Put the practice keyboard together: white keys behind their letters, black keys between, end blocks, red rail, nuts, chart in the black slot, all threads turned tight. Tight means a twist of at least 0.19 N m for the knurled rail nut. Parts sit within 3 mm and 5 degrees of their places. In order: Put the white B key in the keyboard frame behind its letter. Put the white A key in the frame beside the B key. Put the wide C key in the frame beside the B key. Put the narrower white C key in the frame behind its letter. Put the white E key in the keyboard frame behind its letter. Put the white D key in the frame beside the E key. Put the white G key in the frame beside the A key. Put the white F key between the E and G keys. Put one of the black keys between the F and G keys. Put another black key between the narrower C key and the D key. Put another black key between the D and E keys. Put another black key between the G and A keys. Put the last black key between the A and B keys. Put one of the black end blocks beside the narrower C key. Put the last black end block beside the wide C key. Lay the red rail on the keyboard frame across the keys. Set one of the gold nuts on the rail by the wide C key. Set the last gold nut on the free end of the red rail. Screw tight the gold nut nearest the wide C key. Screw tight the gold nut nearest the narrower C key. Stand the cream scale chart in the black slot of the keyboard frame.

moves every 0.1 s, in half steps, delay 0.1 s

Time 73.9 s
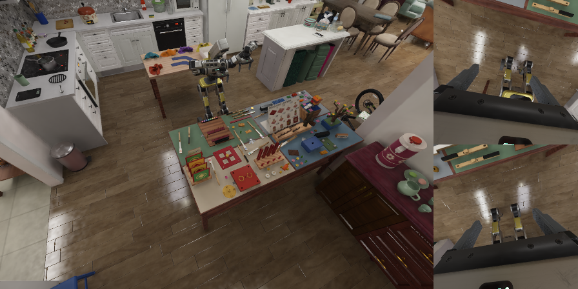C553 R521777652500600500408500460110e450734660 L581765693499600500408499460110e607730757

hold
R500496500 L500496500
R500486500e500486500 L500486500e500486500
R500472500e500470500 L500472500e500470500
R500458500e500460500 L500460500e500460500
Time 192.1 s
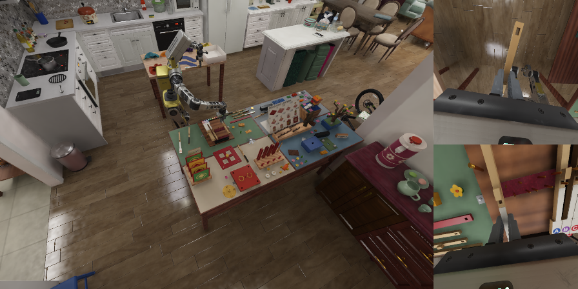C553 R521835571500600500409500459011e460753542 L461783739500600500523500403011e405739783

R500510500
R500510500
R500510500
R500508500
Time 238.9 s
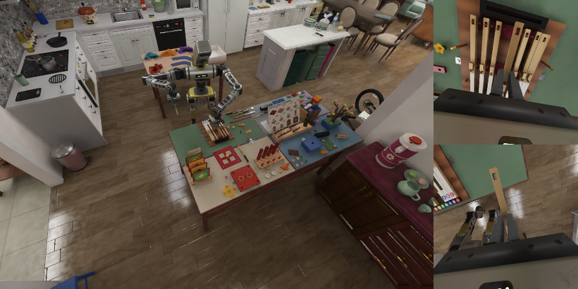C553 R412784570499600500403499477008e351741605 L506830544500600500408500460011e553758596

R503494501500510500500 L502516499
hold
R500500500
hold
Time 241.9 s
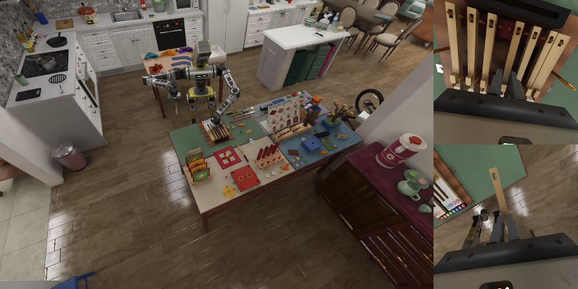C553 R413783570500600500401500484008e351740605 L506843543500600500409500459016e550764596

hold
L500488500
L500470500
L501444502
L503424505500504500500
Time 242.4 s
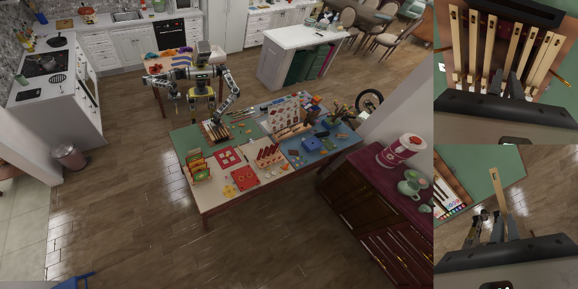C553 R413783570500600500401500484008e351740605 L506839543500600500409500459016e551760596

L517422520500510500500e537452511
L533434539500518500505
L551462558500528500500
L563488574502536499500
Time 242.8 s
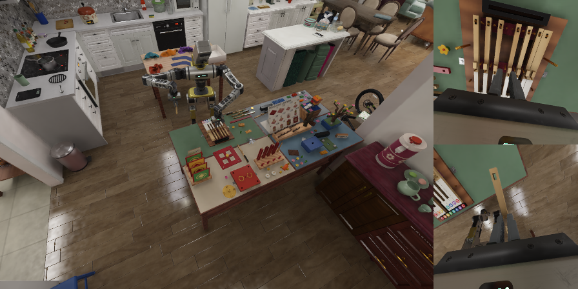C553 R413783570500600500401500484008e351740605 L511823549500600499405500469021e563752601

L568502583502538499500
L571506583503540501500
L571508583503540501500e569492573
L570510582502540499500
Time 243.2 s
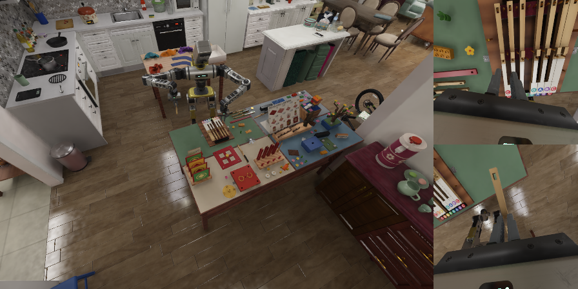C553 R413783570500600500401500484008e351740605 L526823567500600500400500498021e580750617

L570508582500540500500
L570508582502542499500
L575510578502546499500
L580510571502554499500
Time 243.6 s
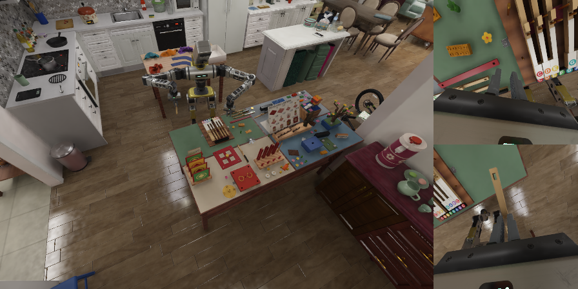C553 R413783570500600500401500484008e351740605 L542825585500600499404500530021e592750638

L583512564502562499500
L585514556502568499500
L584514550500570500500
L581516545500568500500
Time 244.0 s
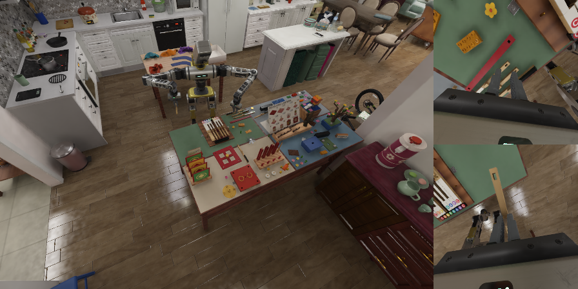C553 R413783570500600500401500484008e351740605 L560828599500600500428500570021e597751660

L568524536502558499500
L551530527502544499500
L531530516500526500500
L513526506499510498500
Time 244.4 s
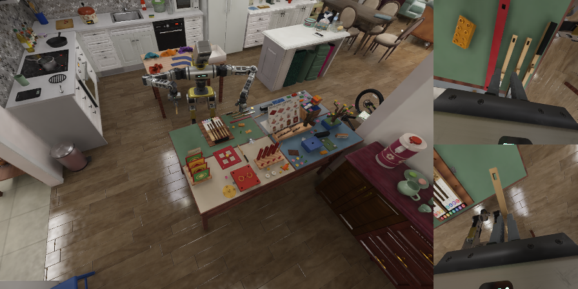C553 R413783570500600500401500484008e351740605 L573833606499600500460500592021e597751669

L503516501
hold
L498500501500500500500
L498500501
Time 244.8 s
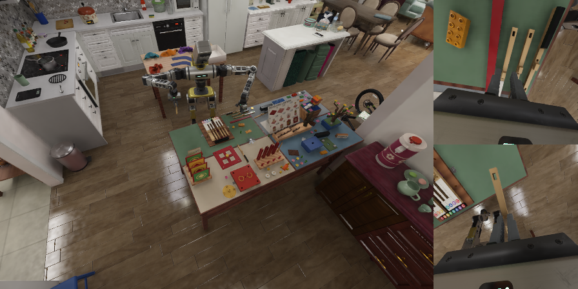C553 R413783570500600500401500484008e351740605 L574836606500600500462500593021e597751669

hold
hold
L502508499
L503518501
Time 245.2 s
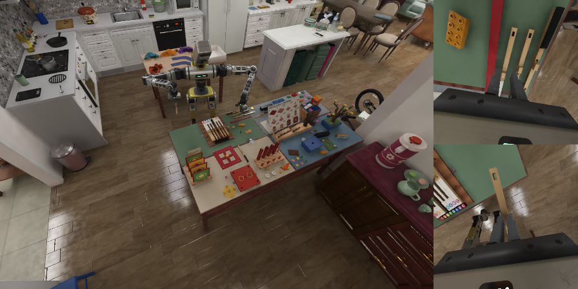C553 R413783570500600500401500484008e351740605 L574837607500600500462500593021e597751669

L504528502
L503534501
L502536499
L500536500
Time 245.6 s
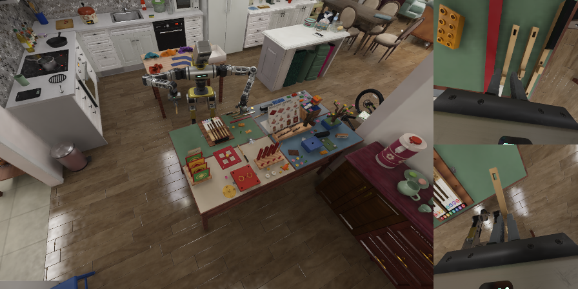C553 R413783570500600500401500484008e351740605 L575844607500600500462500593021e597753665

L500530500
L500520500
L500510500
L500504500
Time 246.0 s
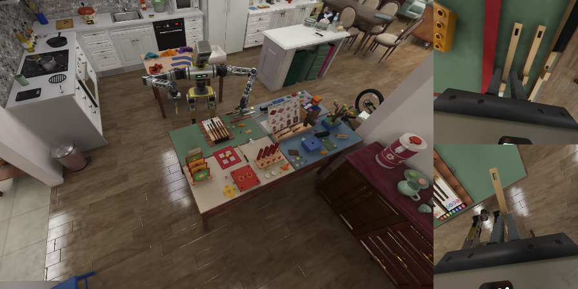C553 R413783570500600500401500484008e351740605 L575848607500600500462500593021e597754663

hold
hold
L500500500500500500479
hold
hold
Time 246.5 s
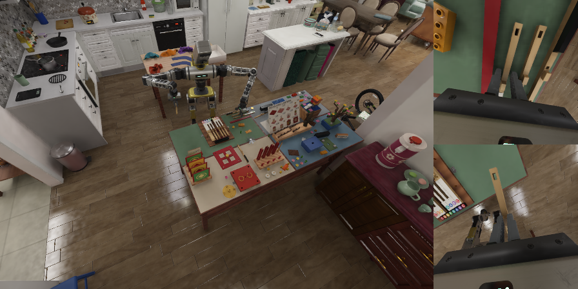C553 R413783570500600500401500484008e351740605 L575849607500600500462500593011e597754663

hold
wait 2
L500486500
L500468500
L500442500
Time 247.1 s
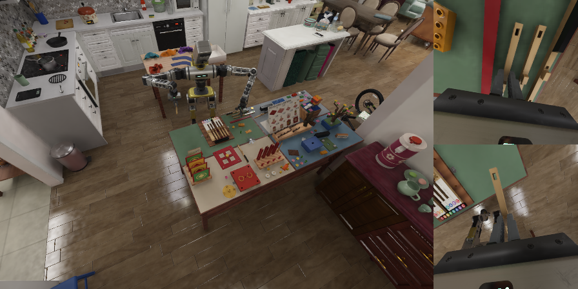C553 R413783570500600500401500484008e351740605 L575847607500600500462500593011e597753665

L499418498
L494404494501496502500
L485406486501488502500
L463430466500472500500
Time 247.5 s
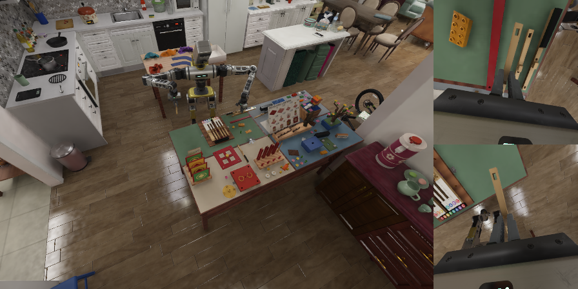C553 R413783570500600500401500484008e351740605 L574828606499600500460500592011e597750671

Re501500502 L444456445502458499500e503490428
L430478430502450499500
L424490424500444500500
L420500425498442501500
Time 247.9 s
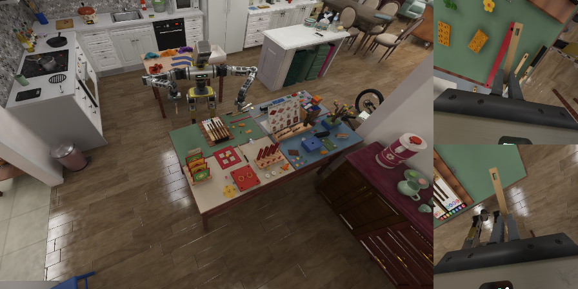C553 R413783570500600500401500484008e351740605 L561820593500600501433500574011e596748651

L420500422498442501500
L420500422498440501500
L421498424498440501500
L420498425500442500500e445496405
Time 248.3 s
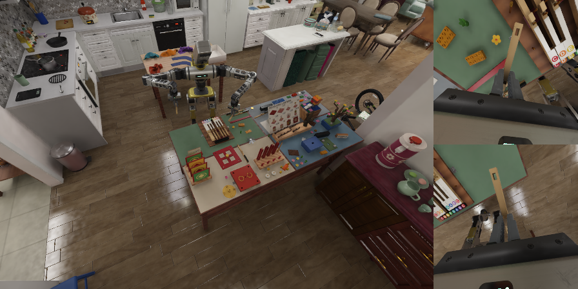C553 R413783570500600500401500484008e351740605 L544820576500600500407500537011e588748627

L420498425500442500500e438496409
L420498422498442501500e432500417
L421502424498442501500e426506423
L426508428498444501500e424510431
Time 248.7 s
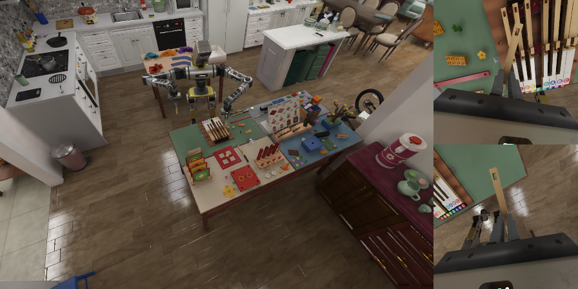C553 R413784570500600500401500484008e351740605 L526820559500600501400500494011e572748608

L432518434498450501500
L452538452498462501500
L471556471500478500500
L487552487499490498500
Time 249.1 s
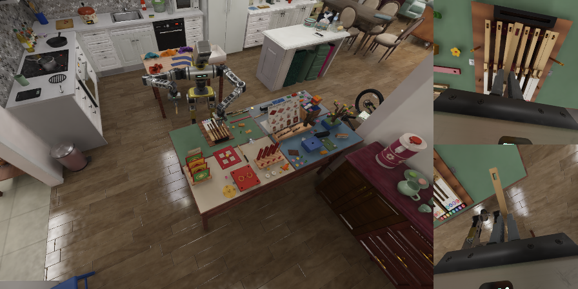C553 R413783570500600500401500484008e351740605 L513826547499600501408500462011e559754599

L498536497
L503518501
hold
hold
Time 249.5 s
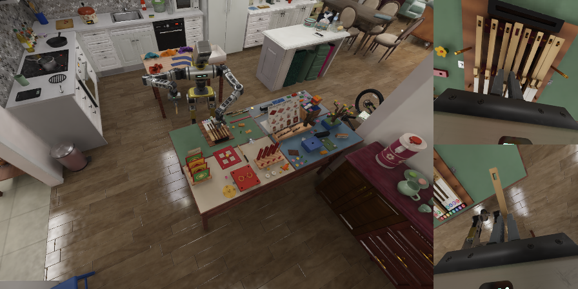C553 R413783570500600500401500484008e351740605 L512833546500600500409500459011e558756598

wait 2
L500502500
L500506500
L500508500
L500508500
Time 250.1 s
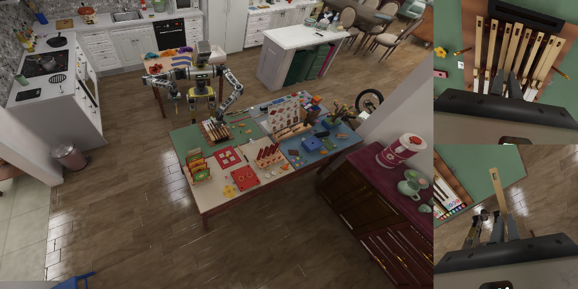C553 R413783570500600500401500484008e351740605 L512833546500600500409500460011e557757598

L500510500
L500510500
L500510500
L500510500
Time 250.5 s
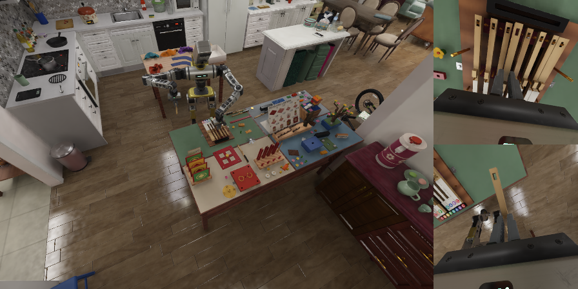C553 R413783570500600500401500484008e351740605 L512836546500600500409500460011e557758598

L500510500
L500510500
L500510500
L500508500
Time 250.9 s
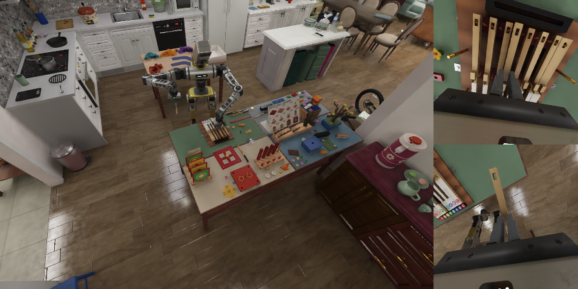C553 R413783570500600500401500484008e351740605 L512838546500600500409500460011e557760598

L500508500
L500510500
L500510500
L500508500
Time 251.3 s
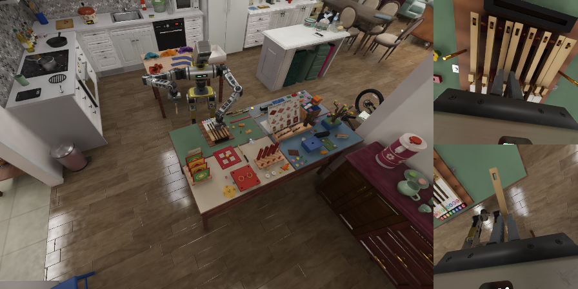C553 R413783570500600500401500484008e351740605 L512840546500600500409500460011e556761598

hold
L500502500
L500502500500500500510
L500500500500500500505
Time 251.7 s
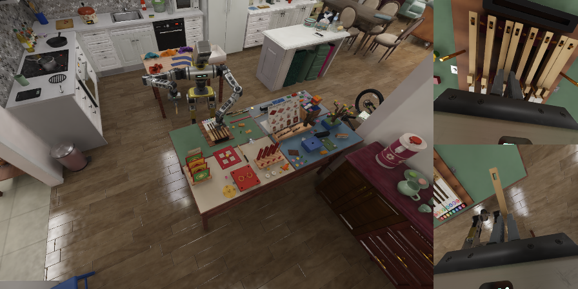C553 R413783570500600500401500484008e351740605 L512841546500600500409500460013e556761598

hold
hold
hold
hold
L500488500
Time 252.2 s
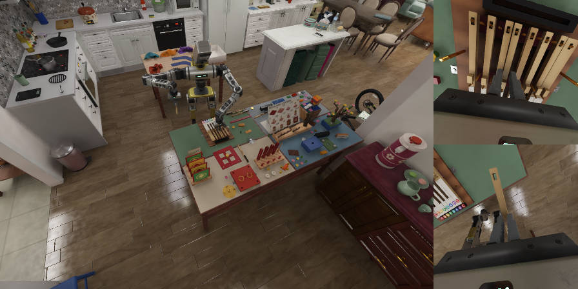C553 R413783570500600500401500484008e351740605 L512841546500600500409500460016e556761598

L500470500e508476502
L504444502e516464504
L510426505500502500500e524458509
L529430517501510502500e540458520
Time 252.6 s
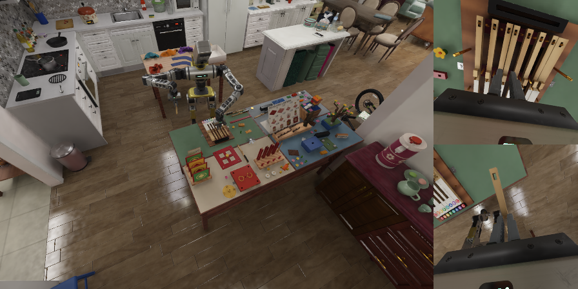C553 R413783570500600500401500484008e351740605 L513830547500600500408500460016e559755599

L552446529500520500505e555466533
L574472542500526500500
L588492550500530500500
L595504553502534499500
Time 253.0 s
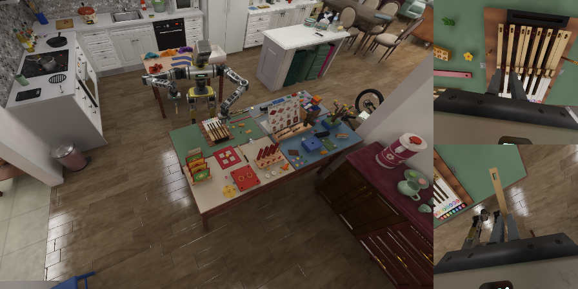C553 R413783570500600500401500484008e351740605 L528823555500600499403500478021e574750609

L594508551502534499500
L594508551503532501500
L595508553500532500500e554496577
L595508553500534500500e546496577
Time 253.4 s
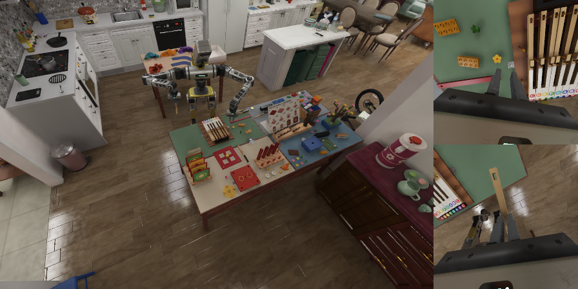C553 R413783570500600500401500484008e351740605 L549824566500600500400500503021e587750626

L595506553502534499500e539498577
L595506553502534499500e533500578
L594506551500534500500e527500577
L592508552500534500500e522500575
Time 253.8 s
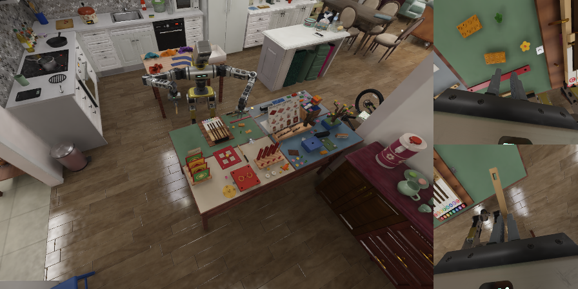C553 R413783570500600500401500484008e351740605 L570825578499600500404500528021e594750643

L593508554500534500500
L595508553502534499500
L594508551502532499500
L594506551500532500500
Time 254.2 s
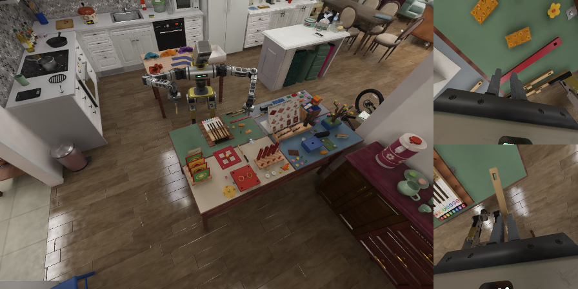C553 R413783570500600500401500484008e351740605 L591827590499600500414499551021e597750658

L595506553500534500500
L595508553499534498500
L594508551499534498500
L594506551500534500500
